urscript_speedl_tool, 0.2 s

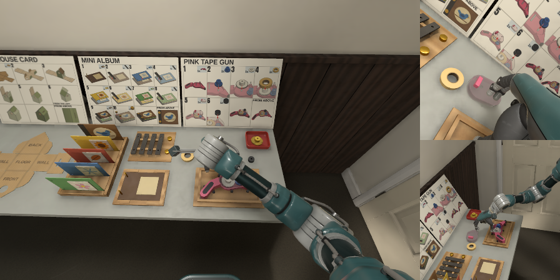R -10 606 383, 0 100 -1, 2 1 100, 70, tips 15 4 124, 24 89 125, 6 90 125, -10 41 66, -21 39 59. Base. Head 0 52. Camera 684, 0 79 61, 100 0 0

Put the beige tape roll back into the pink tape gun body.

speedl(in_tool([0.190, 0.130, 0.011, 0.00, 0.00, 0.00]), a=5)
rq_move(69)
set_thumb([0.000, 0.000, 0.000])
set_index([0.000, 0.000, 0.000])
set_middle([0.000, 0.000, 0.000])
set_ring([0.000, 0.000, 0.000])
set_little([0.000, 0.000, 0.000])
set_base([0.000, 0.000, 0.00])
set_head([0.00, 0.00])
